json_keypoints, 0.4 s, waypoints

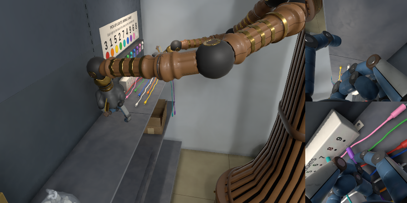R 858 -383 1023, 75 1 -66, -66 1 -75, 0, tips 0 25 139, 7 0 176, 0 -23 98, -13 1 180. L 794 375 1104, 0 -39 -92, 52 79 -34, 0, tips 0 -25 138, 54 0 179, 0 20 93, -55 0 179. Base. Camera 399 1190 1641, 24 -84 -48, -97 -24 -5
{"right": {"points": [767.6, -384.3, 1102.2, 864.4, -383.2, 1030.6, 851.2, -383.1, 1015.6], "thumb": [0.0, 25.0, 139.3], "index": [7.5, 0.1, 176.4], "middle": [0.0, -23.2, 98.4], "ring": [-13.1, 0.5, 179.9]}, "left": {"points": [793.9, 422.4, 1214.4, 799.2, 383.2, 1100.6, 788.9, 367.5, 1107.3], "thumb": [0.0, -24.9, 137.7], "index": [54.4, 0.1, 178.7], "middle": [0.5, 19.8, 93.3], "ring": [-54.8, 0.3, 179.2]}, "base": [0.0, 0.0, 0.000]}

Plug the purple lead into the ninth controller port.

{"right": {"points": [770.3, -385.9, 1102.8, 867.6, -383.3, 1031.8, 854.5, -383.3, 1016.7], "thumb": [0.0, 34.3, 123.2], "index": [-6.0, 0.3, 167.7], "middle": [0.0, -24.2, 106.2], "ring": [-0.6, 0.0, 173.1]}, "left": {"points": [794.2, 423.5, 1213.4, 799.0, 383.4, 1099.9, 788.6, 367.7, 1106.8], "thumb": [0.0, -29.0, 129.8], "index": [54.4, 0.0, 178.3], "middle": [0.4, 19.8, 96.7], "ring": [-55.2, 0.3, 179.3]}, "base": [-0.2, -0.2, 0.000]}
